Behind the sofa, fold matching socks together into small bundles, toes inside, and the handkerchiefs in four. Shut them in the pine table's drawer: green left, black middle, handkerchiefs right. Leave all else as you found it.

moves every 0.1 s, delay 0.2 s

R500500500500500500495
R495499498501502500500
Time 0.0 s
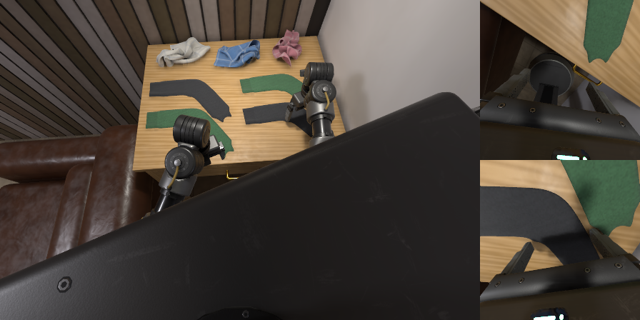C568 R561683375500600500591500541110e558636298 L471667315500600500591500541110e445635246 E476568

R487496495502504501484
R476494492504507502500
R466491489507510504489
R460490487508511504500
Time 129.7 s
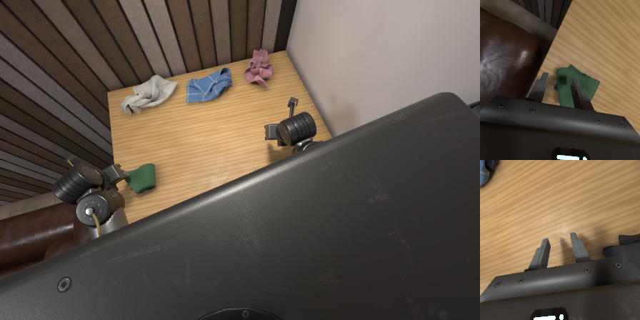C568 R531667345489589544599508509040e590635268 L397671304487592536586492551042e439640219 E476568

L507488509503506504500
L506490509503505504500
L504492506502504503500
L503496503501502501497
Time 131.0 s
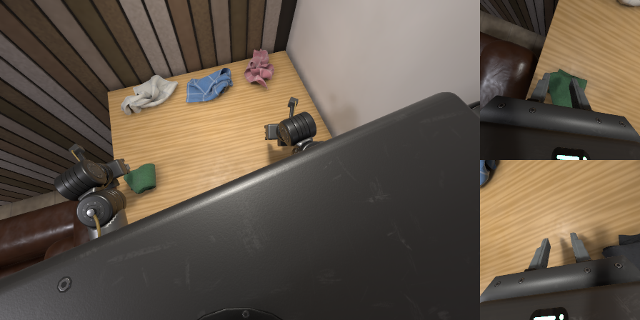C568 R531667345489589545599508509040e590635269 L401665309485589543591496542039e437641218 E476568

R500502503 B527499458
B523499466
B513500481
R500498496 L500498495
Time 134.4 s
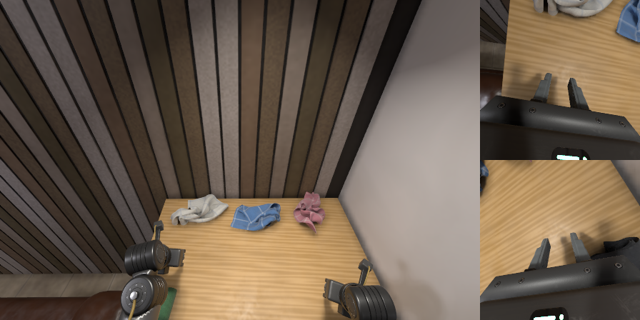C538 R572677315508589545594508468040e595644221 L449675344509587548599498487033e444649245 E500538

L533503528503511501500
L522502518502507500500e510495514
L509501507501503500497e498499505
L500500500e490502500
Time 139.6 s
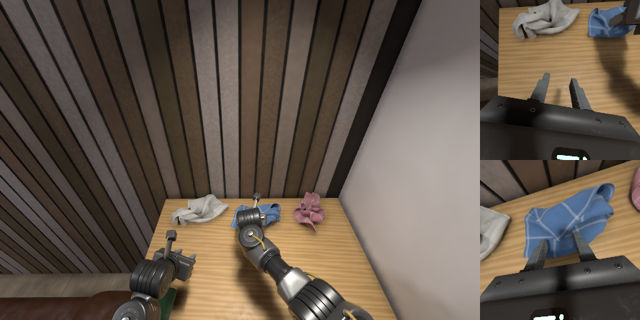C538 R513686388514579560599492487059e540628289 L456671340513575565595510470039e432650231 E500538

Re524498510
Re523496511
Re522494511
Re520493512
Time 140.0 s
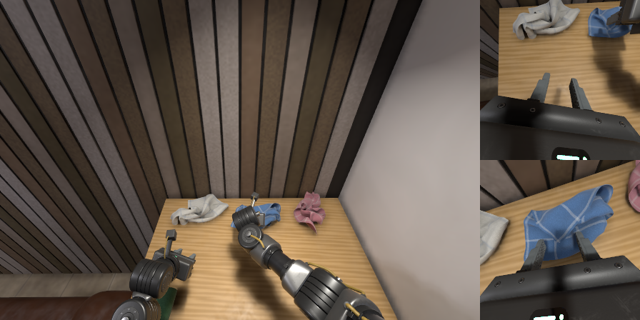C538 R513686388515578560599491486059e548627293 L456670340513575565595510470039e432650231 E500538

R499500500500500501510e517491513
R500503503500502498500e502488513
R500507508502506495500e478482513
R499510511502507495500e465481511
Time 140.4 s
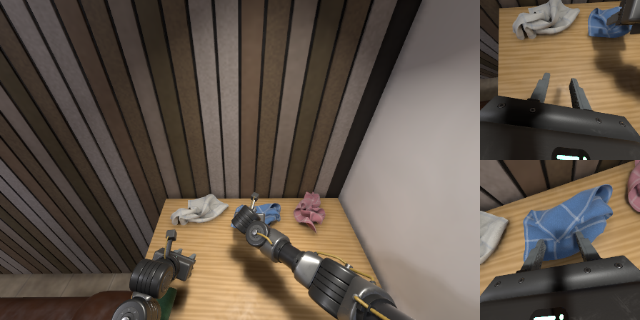C538 R513686388516578560599491486066e554623299 L456670340513575565595510470039e433650231 E500538

R498510513501505497500
R499510511
R500509507
R502506503
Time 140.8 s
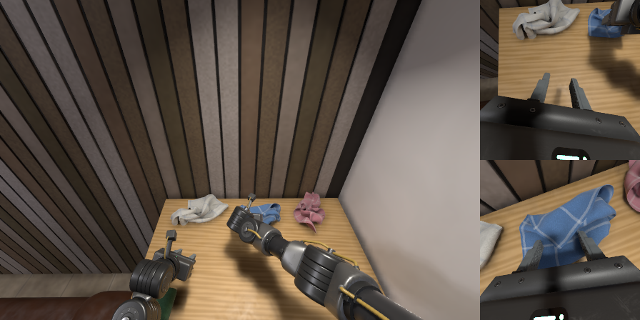C538 R513690393525576560597486478069e540615302 L456671340513575565595510470039e433650231 E500538

hold
hold
R499500500500500500489
hold
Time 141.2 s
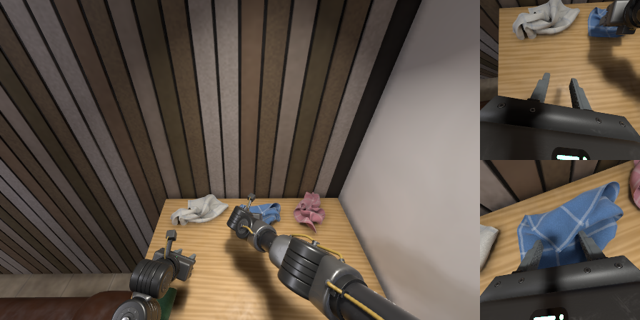C538 R513692394525576560597486478069e535613303 L456671340513575565595510470039e432650231 E500538

hold
R500500500
R500500500500500500489
hold
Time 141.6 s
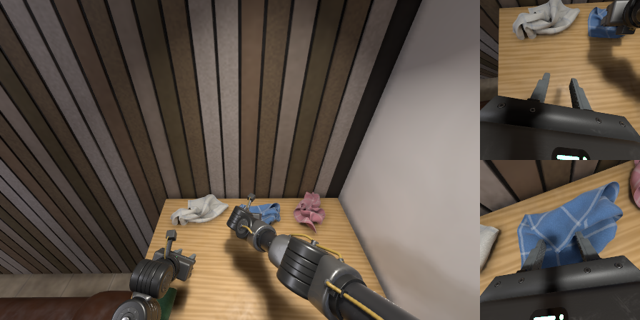C538 R513693394525576560597486478058e535612303 L456671340513575565595510470039e433650231 E500538

hold
R500501500500500500489
hold
hold
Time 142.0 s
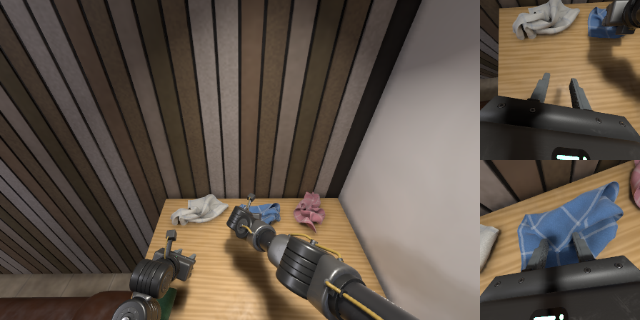C538 R513693394525576560597486478040e534612303 L456671340513575565595510470039e432650231 E500538

hold
R500500500500500500489
hold
R500501500
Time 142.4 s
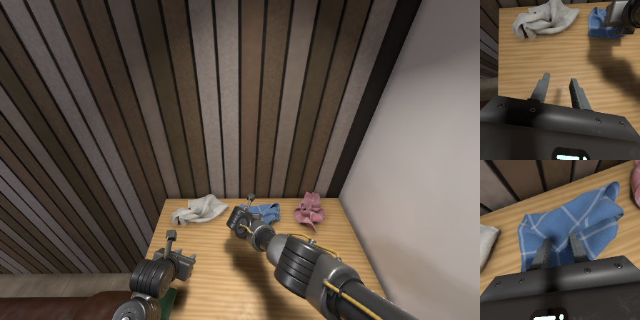C538 R513693394525576560597486478029e533611303 L456671340513575565595510470039e432650231 E500538

hold
hold
hold
R500499499500500500491
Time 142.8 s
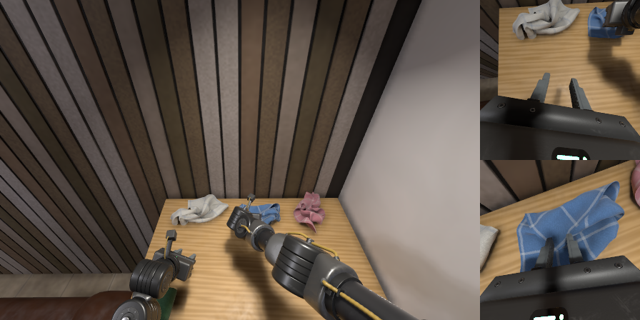C538 R513693394525576560597486478025e532611303 L456671340513575565595510470039e433650231 E500538

hold
hold
hold
R500500501500500500493
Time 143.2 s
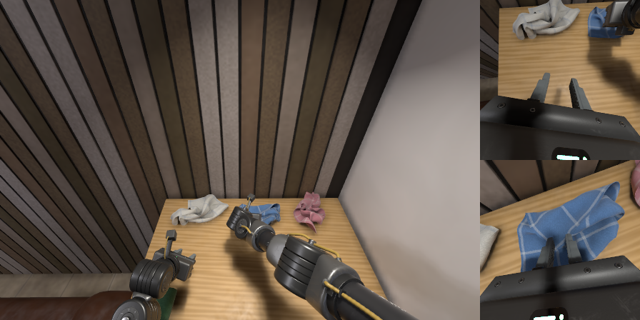C538 R513693394525576560597486478016e533612303 L456671340513575565595510470039e432650231 E500538

hold
hold
R500500499
R500500499500500500495
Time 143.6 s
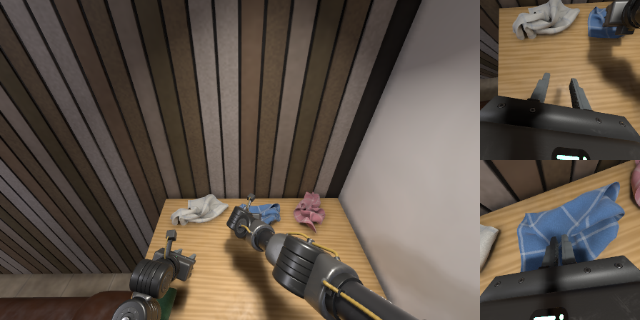C538 R513693394525576560597486478009e532611303 L456671340513575565595510470039e433650231 E500538

hold
hold
hold
hold
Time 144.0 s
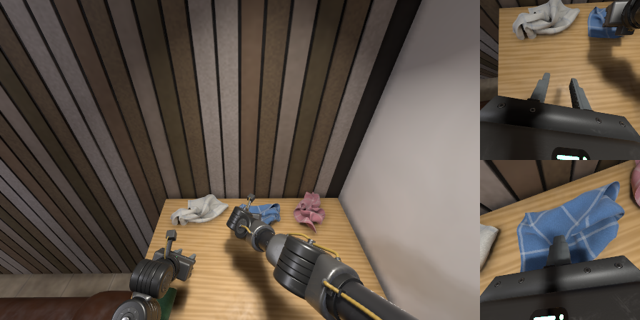C538 R513693394525576560597486478000e533611303 L456671340513575565595510470039e433650231 E500538

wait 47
R499499499500498502507
R498498499499497504518
R499498499499495507500
R498499500500494509515
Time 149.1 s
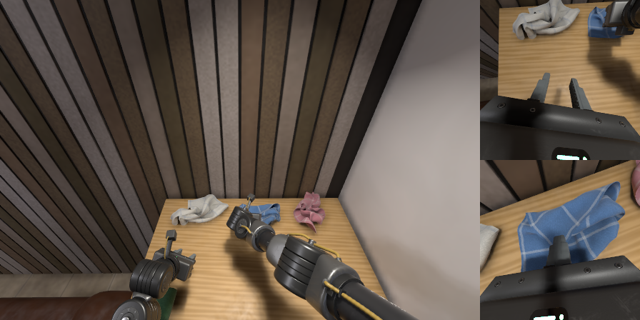C538 R513693394523576560597487479002e539615302 L456671340513575565595510470039e433650231 E500538

R500502500500496508500
R499504500501498506500
hold
R500502500500499501500
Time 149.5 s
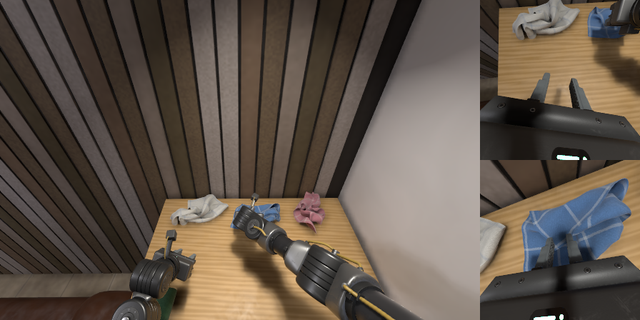C538 R512693394511579561599498485024e547619301 L455671340513575565595510470039e432650231 E500538

hold
hold
hold
R500500500
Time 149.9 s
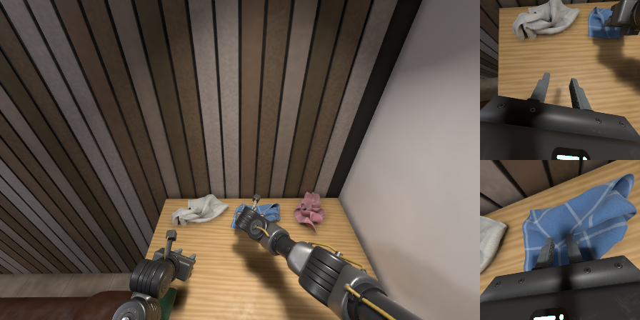C538 R512694394509579561599499486024e548620301 L456671340513575565595510470039e432650231 E500538

R500501500
R500502500
R500502500
R500502500
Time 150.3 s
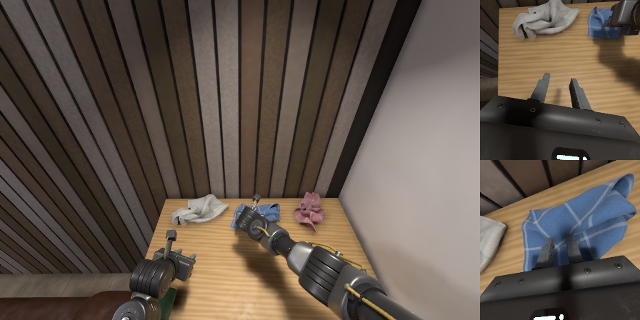C538 R512694394509579561599499486024e547619301 L456671340513575565595510470039e433650231 E500538

R500502500
R500503500
hold
R500503499500500500490
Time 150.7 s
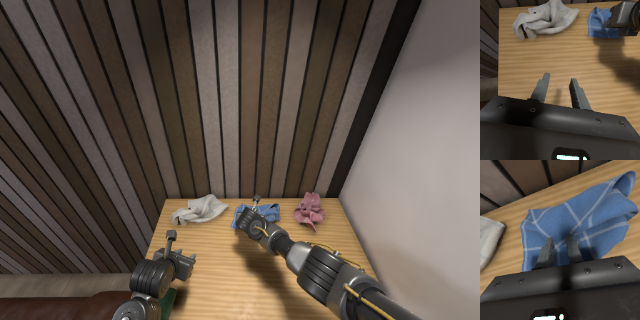C538 R512695394509579561599499486024e546619301 L456671340513575565595510470039e432650231 E500538

R500503500500500500490
hold
hold
R501502499499500500493
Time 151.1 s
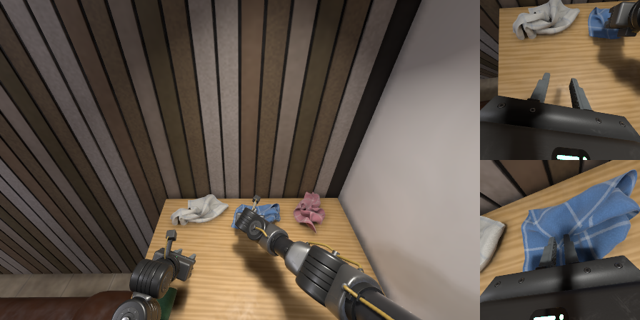C538 R512695394509578562599500486014e546619301 L456671340513575565595510470039e433650231 E500538

R501502499499500500493
R502503500500500500504
hold
R502503499499500500495
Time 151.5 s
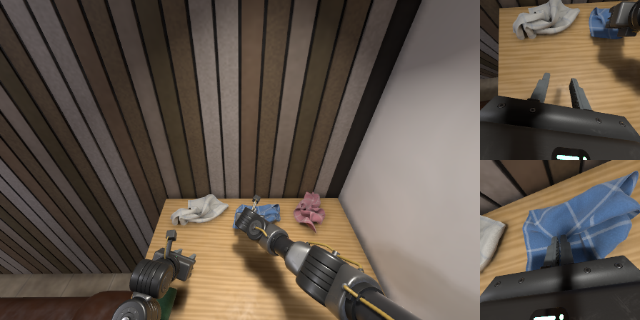C538 R512695394508578562599500486005e546619301 L456671340513575565595510470039e432650231 E500538

hold
hold
R501502499
hold
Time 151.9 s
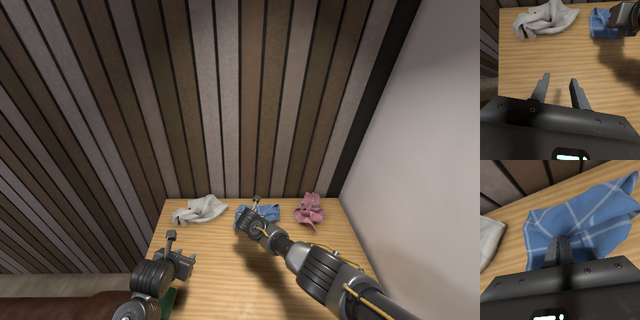C538 R512695394508578562599500487002e546619301 L456671340513575565595510470039e432650231 E500538

hold
R501503499
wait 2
R501495499500499501500
R501485498501498502500
R501473498503496504500
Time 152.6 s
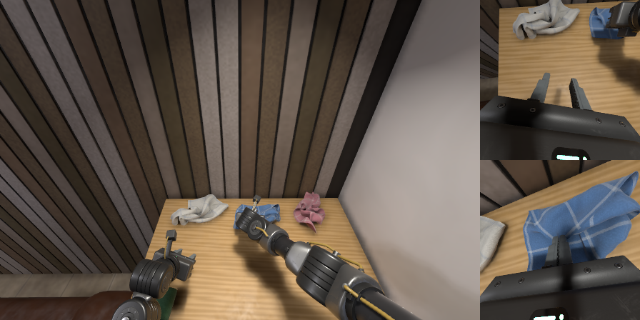C538 R512695394508578561599501487002e548620301 L456671340513575565595510470039e433650231 E500538

R501467496504495505500
R501463494504494506500
R501463493504493506500
R502464492504493506500
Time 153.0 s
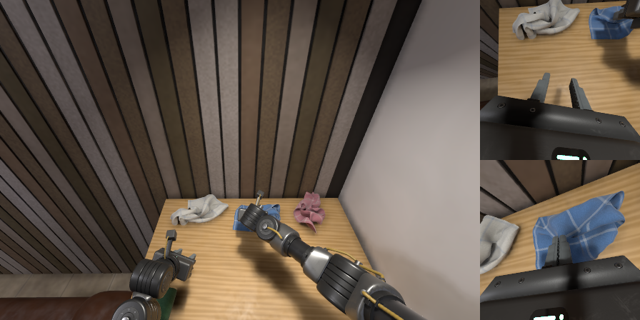C538 R512682392499576565599508493002e562625297 L456670340513575565595510470039e432650231 E500538

R503464491504492506500e529508489
R503465488504492506500e527507488
R504465487504491506500
R504467485504491506500
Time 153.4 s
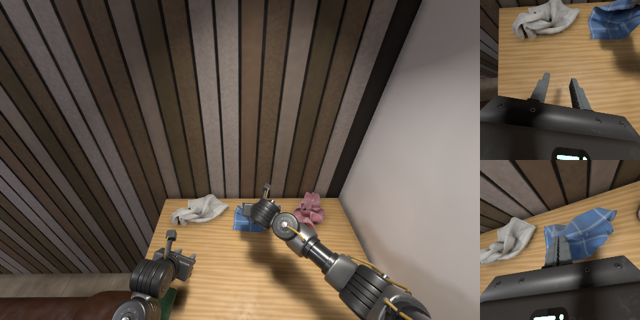C538 R513667388485571569599516505002e574629293 L456671340513575565595510470039e433650231 E500538

R505468484504491506500
R504474486504492505500
R503481489503494503500
R501490494
